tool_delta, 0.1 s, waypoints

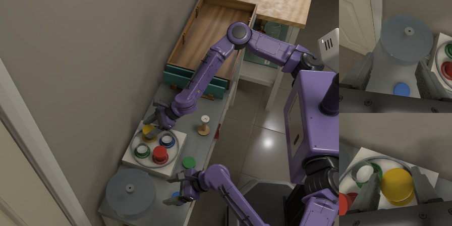R -100 1298 837, -74 66 -15, -20 0 98, 54. L -12 1206 523, -73 68 8, 10 0 99, 73. Camera 1395, -1 82 58, 100 1 0

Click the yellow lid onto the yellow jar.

R487500511500498500490 L500501501500500500500
